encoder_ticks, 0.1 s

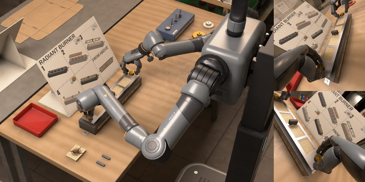R joints 21 32 -47 116 13 -75 41, 520 -47 904, 0 -2 -100, 94 33 0, 31, tips 17 22 123, 26 70 125, 6 69 124, -13 41 61. L joints 8 57 -15 110 69 -60 -19, 540 295 905, 0 -1 -100, -73 68 0, 28, tips 17 -23 123, 25 -68 125, 6 -69 124, -14 -43 56. Torso joints 708. Camera -267 1338 2277, 35 -64 -69, -88 -48 0
2288,2408,1513,3368,2196,1191,2519,31,17,22,123,26,70,125,6,69,124,-13,41,61,2138,2696,1878,3296,2833,1362,1837,28,17,-23,123,25,-68,125,6,-69,124,-14,-43,56,708

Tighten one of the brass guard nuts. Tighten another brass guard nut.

2333,2497,1527,3372,2448,1317,2244,31,17,23,124,26,70,125,6,70,124,-13,41,66,2081,2641,1872,3363,2548,1365,2189,29,17,-24,123,25,-69,125,6,-69,124,-14,-42,61,708
